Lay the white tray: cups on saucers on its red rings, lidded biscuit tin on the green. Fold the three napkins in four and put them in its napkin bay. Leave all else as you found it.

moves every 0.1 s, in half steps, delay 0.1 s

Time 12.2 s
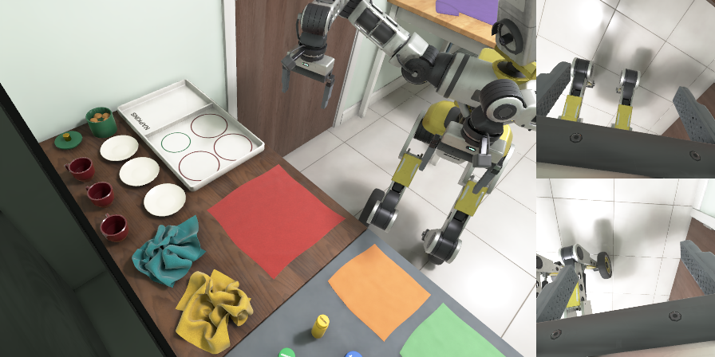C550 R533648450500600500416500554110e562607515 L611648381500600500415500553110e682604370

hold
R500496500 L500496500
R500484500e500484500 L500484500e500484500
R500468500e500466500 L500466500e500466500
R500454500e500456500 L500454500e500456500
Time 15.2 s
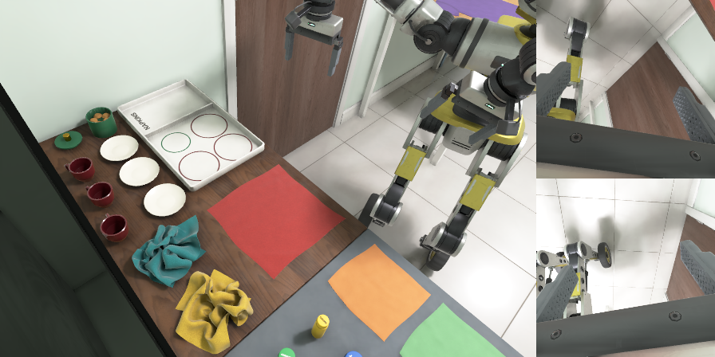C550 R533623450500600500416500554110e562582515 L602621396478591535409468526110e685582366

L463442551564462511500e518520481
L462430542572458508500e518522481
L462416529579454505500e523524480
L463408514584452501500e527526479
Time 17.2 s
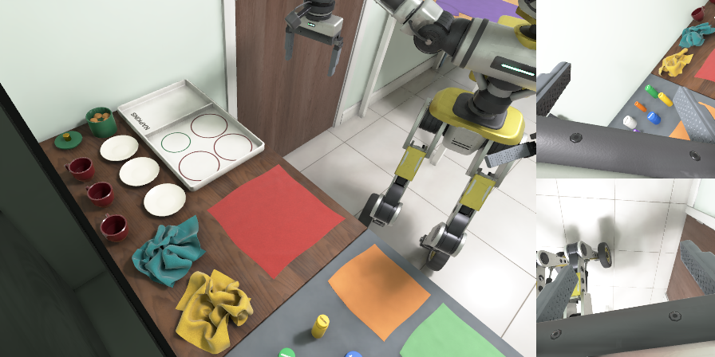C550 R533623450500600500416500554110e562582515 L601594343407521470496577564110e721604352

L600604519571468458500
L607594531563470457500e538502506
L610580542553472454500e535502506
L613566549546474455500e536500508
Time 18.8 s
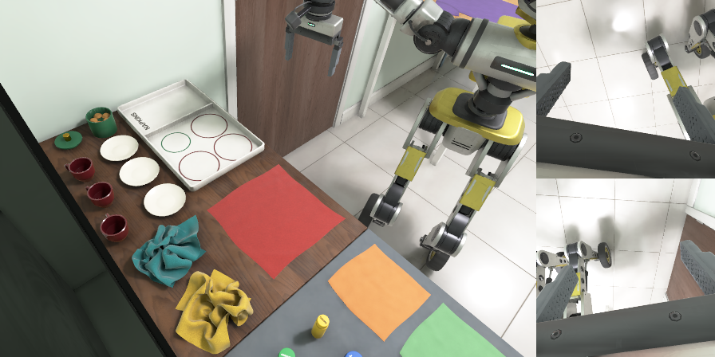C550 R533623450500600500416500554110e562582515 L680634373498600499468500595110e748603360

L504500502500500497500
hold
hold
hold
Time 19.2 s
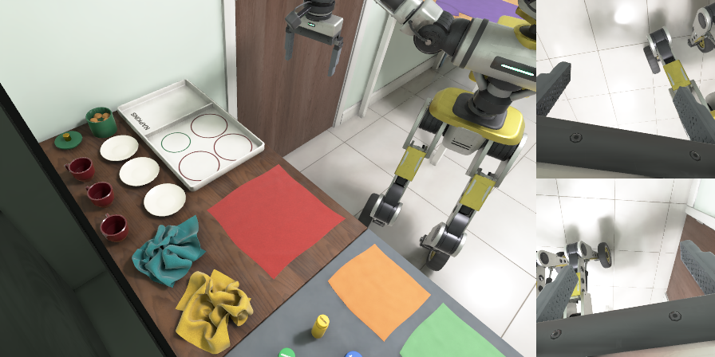C550 R533623450500600500416500554110e562582515 L682634373500600500468500595110e748603360

hold
R498502504500502500500
R494504509499504498500
R492506516499506498500
R489510521497508500500e501516517
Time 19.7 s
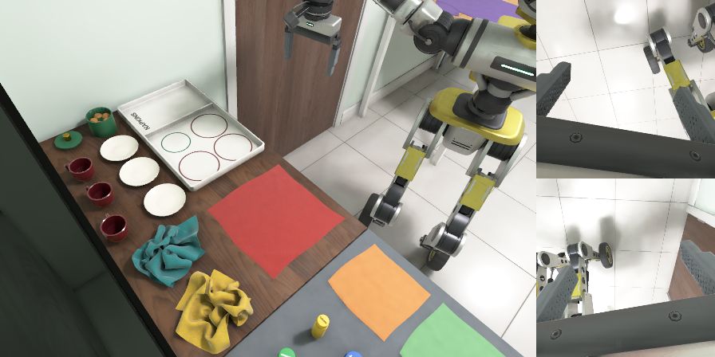C550 R533623452501600499417501555110e562583516 L682634373500600500468500595110e748603360

R488514524496510498500e501520522
R487518525496510495500e499528521
R488524527496510495500e497534520
R488530524496512495500e499538521
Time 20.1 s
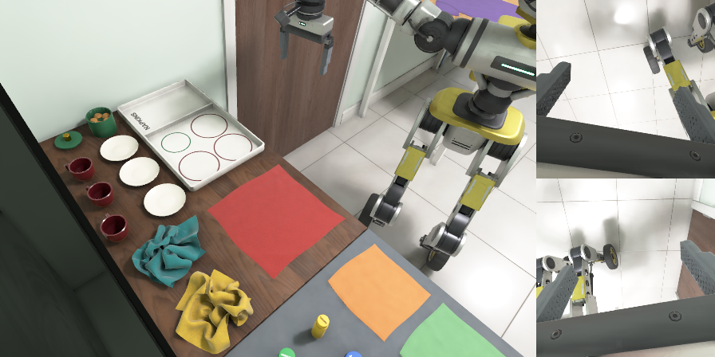C550 R530627457503600496421504561110e562588520 L682634373500600500468500595110e748603360

R490534520495512494500
R492538516496510491500
R496542508497508492500e490552507
R499544498497506492500e488556501
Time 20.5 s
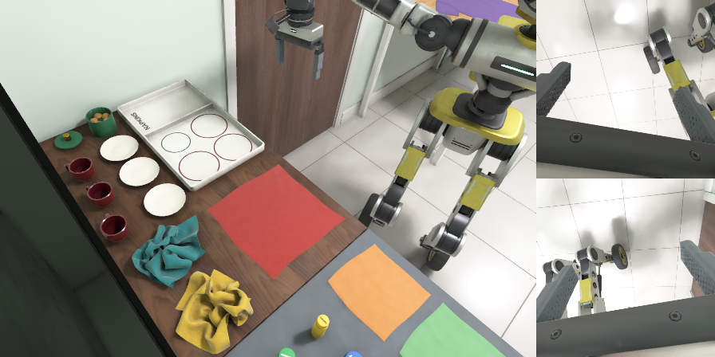C550 R528635461508599492427511567110e561597524 L682634373500600500468500595110e748603360

R503546488497502492500e487558493 Le498508497
R505544476497500492500e482554483
R507538467497498492500e482552473
R507532460498496494500e480546467 Le501500502
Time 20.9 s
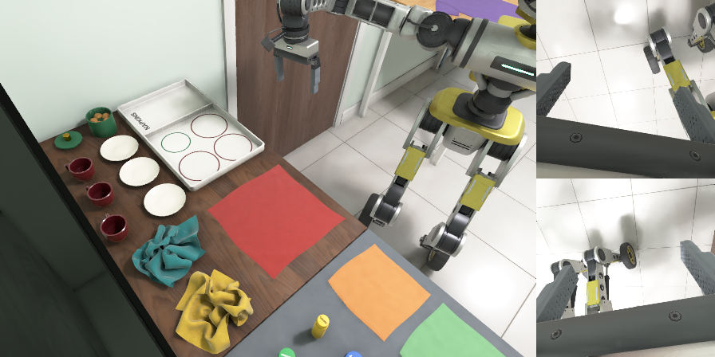C550 R529644457513599490428517568110e558609523 L682634373500600500468500595110e748604360

R509524453499496496500e478538461
R510514444499494498500e478532451
R514508439500488500500e480522450
R521502431498482501500e480514445
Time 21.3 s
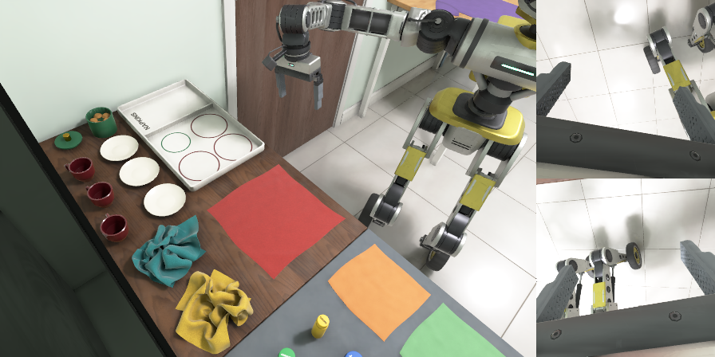C550 R531649446517598490426519564110e553618514 L682634373500600500468500595110e748604360

R527496424498476501500e480508435
R535492420500470503500e482500431
R539488420499466506500e485490431
R540482427498466507500e489482436
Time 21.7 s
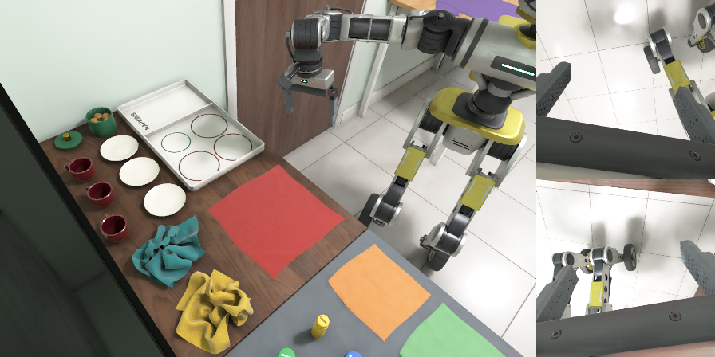C550 R538648430517598493414518548110e549620500 L681634373500600500468500595110e748603359

R537476434499470508500e493482438
R535476443501472512500e495476441
R532476450501474512500e497472450
R527476459501478512500e502470456
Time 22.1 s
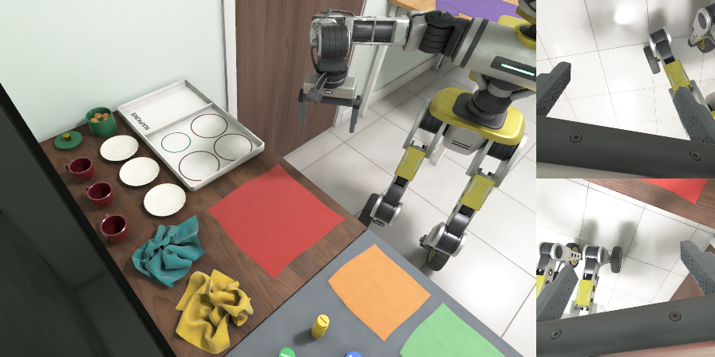C550 R546643416510599497404511527110e548616486 L682634373500600500468500595110e748604360

R522478466503482510500e504470462
R518480474503484510500e504474472
R514482479502488509500e503482475
R511486484502492506500e503482485
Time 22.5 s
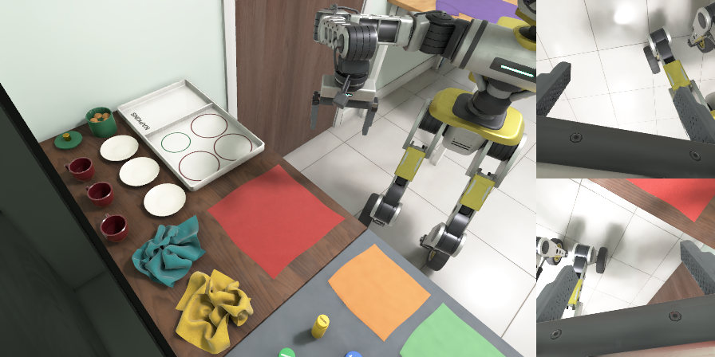C550 R551638409502600499401502514110e548610477 L682634373500600500468500595110e748604359

R506494491501496504500e501492489
Re500500497
hold
hold
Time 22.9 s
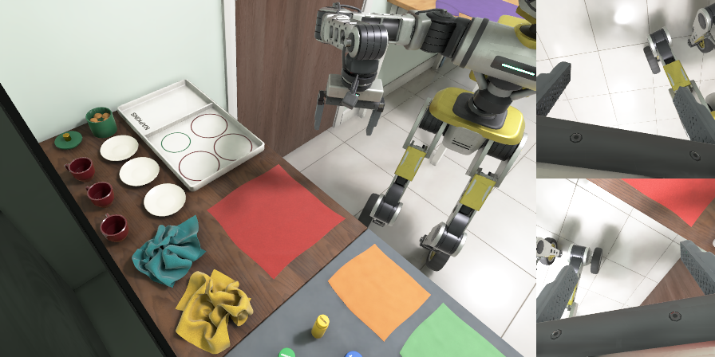C550 R552637407500600500401500511110e549607475 L682634373500600500468500595110e748603360

hold
hold
B500500497
B500500491
R500500500 B501500482
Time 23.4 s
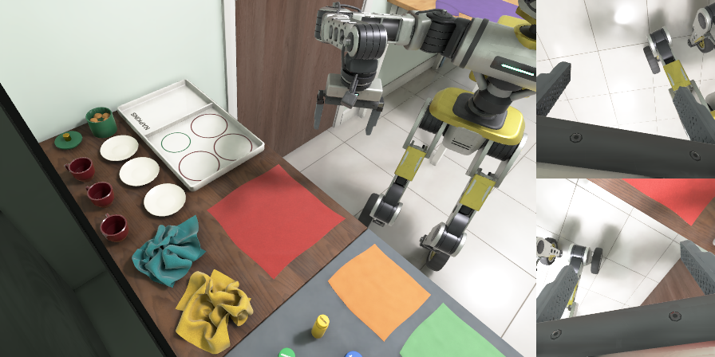C550 R551637408500600500401500512110e549607475 L681634373500600500469500595110e748604359

B502500472
R498500501 L497500500 B502500462
R500500503 B502500454
B503500447
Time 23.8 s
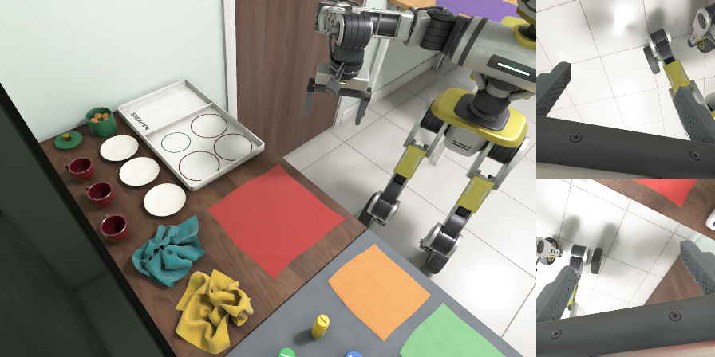C550 R546637420500600500402500521110e549607485 L671634372500600500478500597110e738604353

B503500441
B503500435
R500500503 B503500429
B504499425
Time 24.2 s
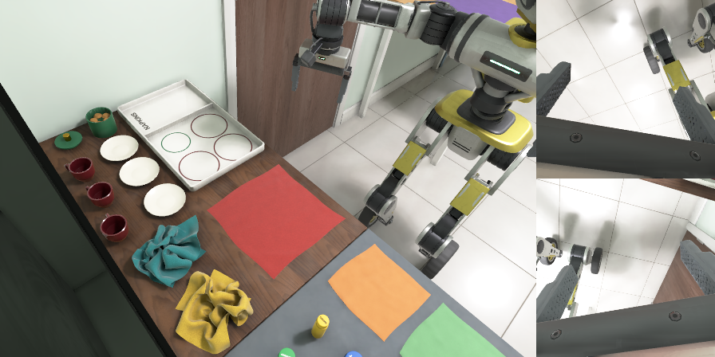C550 R539637444500600500408500539110e554607506 L653634374500600500496500600110e716604343

B504499422
L498500501 B504500421
B504500420
B504500420
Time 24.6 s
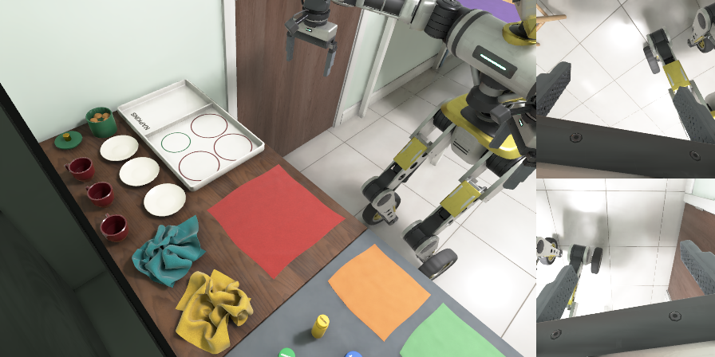C550 R536637476500600500420500560110e566608533 L631634381500600500520500598110e685604336

B504500421
B504500424
B504499428
B503499433
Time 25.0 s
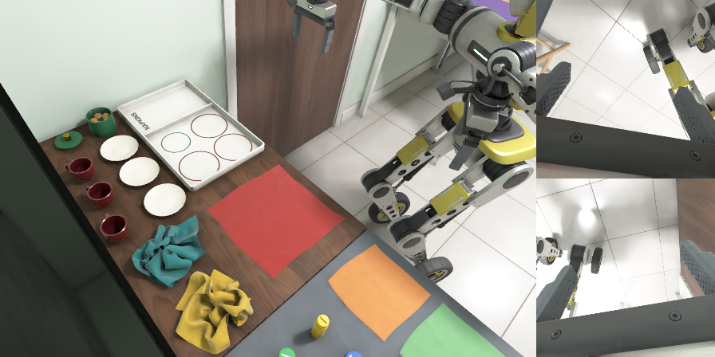C550 R541637507500600500436500577110e584608556 L611634392500600500543500590110e652604336

B503500438
B503500445
R499500498 L500500497 B503500452
B502500460
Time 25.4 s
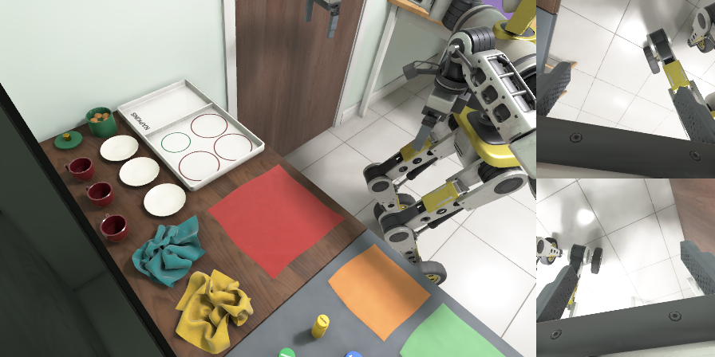C550 R550637530500600500452500587110e602607571 L597634405500600500558500581110e627604342

R499500498 B501500468
B501500478
B501500487
R499500498 L500500497 B502500495
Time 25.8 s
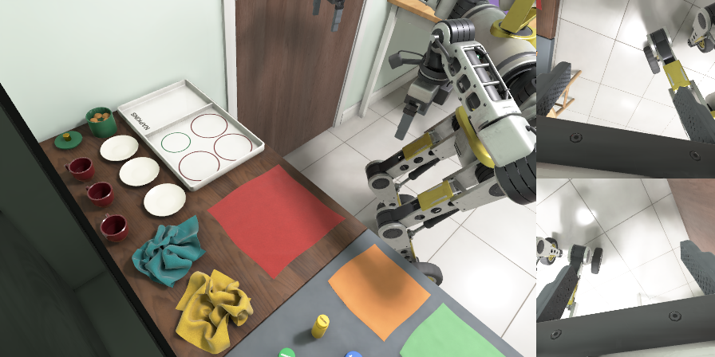C550 R556637540500600500459500591110e612607577 L592634411500600500565500576110e614604347

B511500500
L500500500 B526500501
B540500500
B550500500
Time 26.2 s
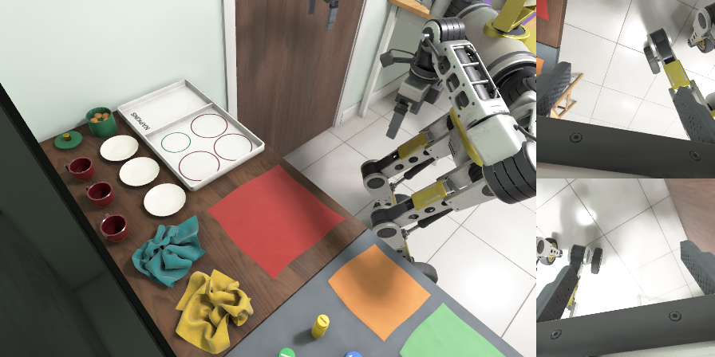C550 R549636540500600500460500591110e607607577 L585634411500600500566500576110e609604347

B555500500
B553500500
B546500500
B534500500
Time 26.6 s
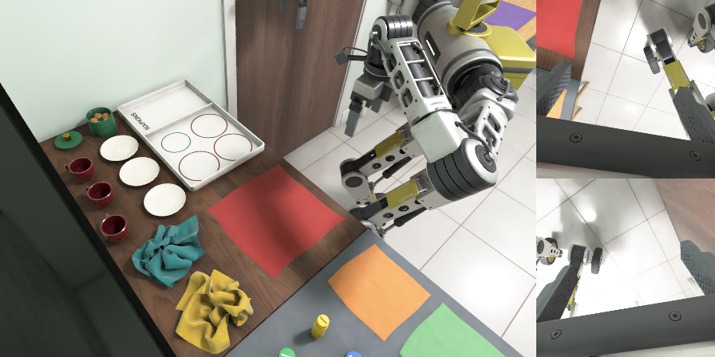C550 R525637541500600500460500592110e585607578 L561634412500600500566500576110e586604348

R502498499500498500500 B518500500
hold
hold
R503498500 B500500500
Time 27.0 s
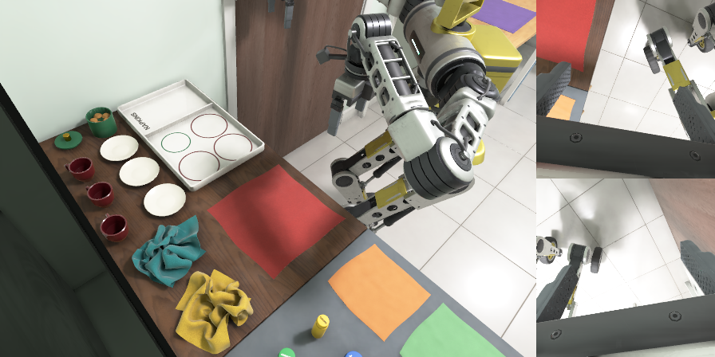C550 R518637541500600500459500591110e574607578 L554634412500600500566500576110e576604348

B503500500
B505500500
B506500500
B506500500
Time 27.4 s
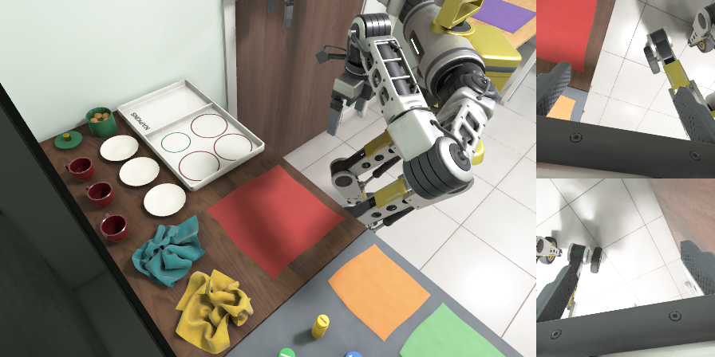C550 R517637542500600500459500591110e574607578 L553634412500600500566500576110e575604348

B507500500
B508500500
B509500500
B509500500
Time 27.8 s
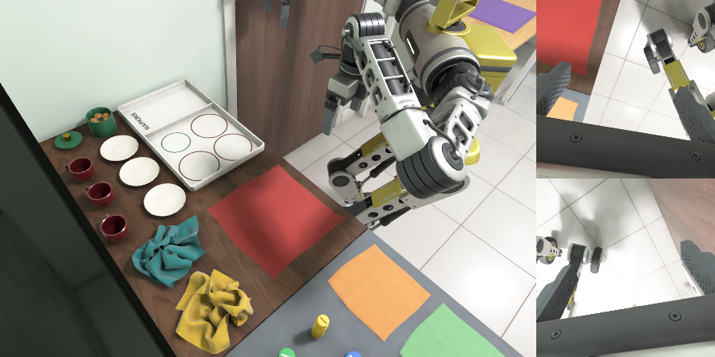C550 R514637542500600500459500591110e571607578 L550634412500600500566500576110e572604348

B509500500
B510500500
B510500500
B510500500
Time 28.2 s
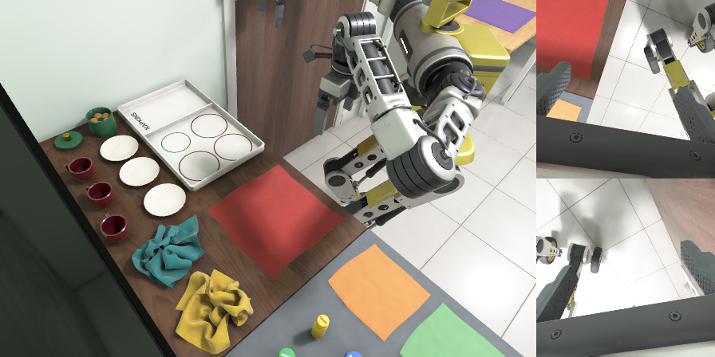C550 R510637542500600500459500591110e567607578 L546634413500600500566500576110e568604348

B510500500
B511500500
B511500500
B511500500
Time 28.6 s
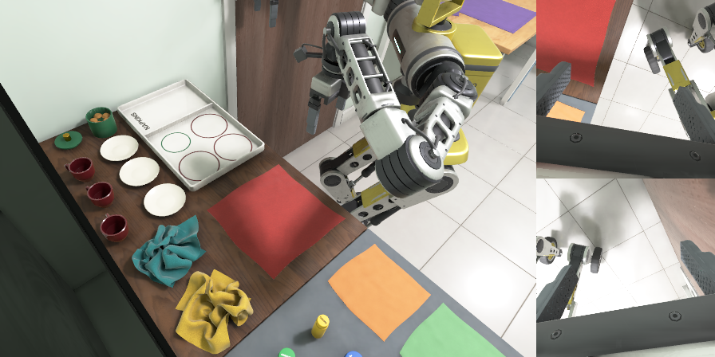C550 R505637542500600500459500591110e562607579 L541634413500600500566500576110e564604349

B510500500
B509500500
B509500500
B509500500
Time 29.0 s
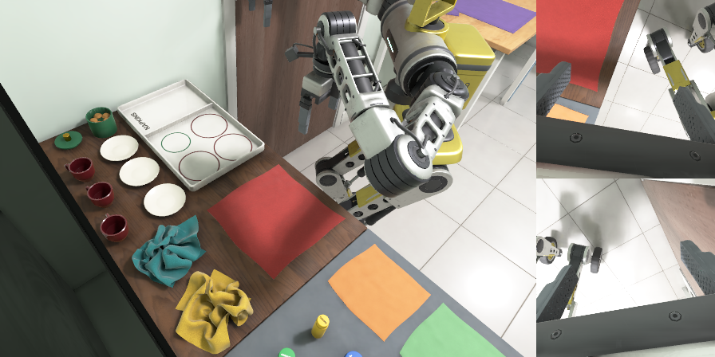C550 R501637542500600500459500591110e558607579 L537634413500600500566500576110e559604349

B508500500
B507500500
B507500500
B506500500
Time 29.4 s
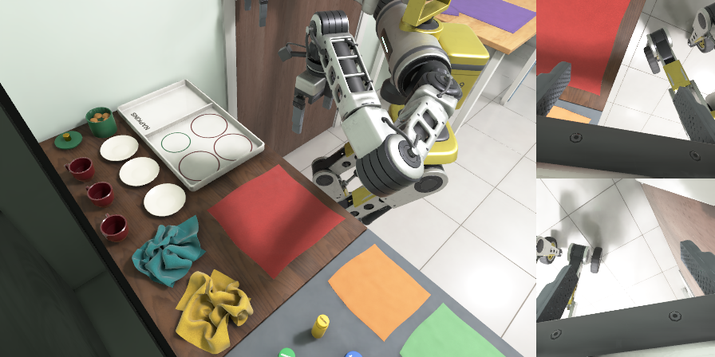C550 R497637542500600500459500591110e554607579 L533634413500600500566500576110e555604349

B505500500
B504500500
B503500500
hold
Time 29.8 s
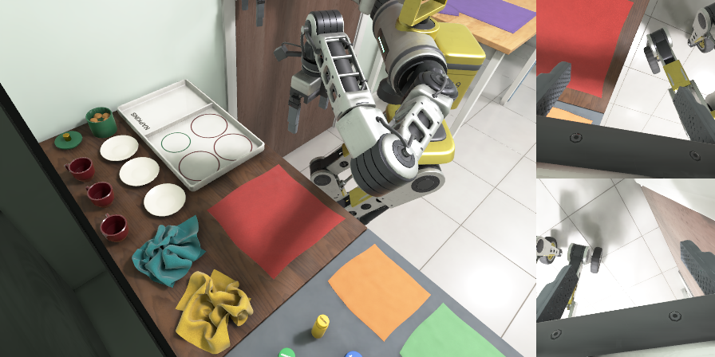C550 R495637542500600500459500591110e552607579 L531634413500600500566500576110e553604349

hold
B501500500
hold
B503500500
B503500500
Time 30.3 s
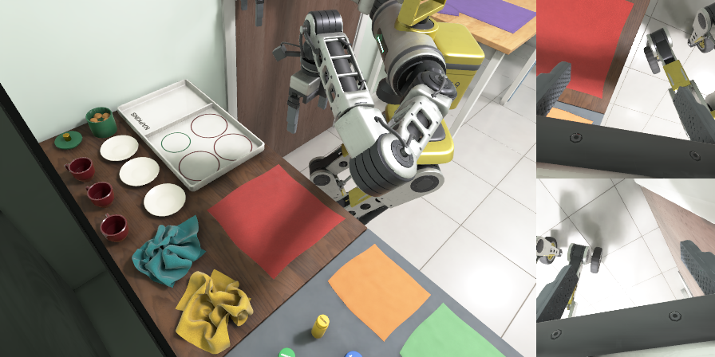C550 R495637542500600500459500591110e551607579 L531634413500600500566500576110e553604349

B504500500
B504500500
B505500500
B505500500
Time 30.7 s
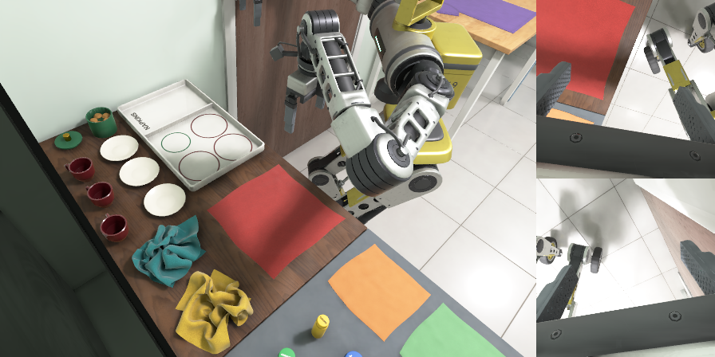C550 R493637542500600500459500591110e550607579 L529634413500600500566500576110e551604349

B505500500
B504500500
B504500500
B503500500
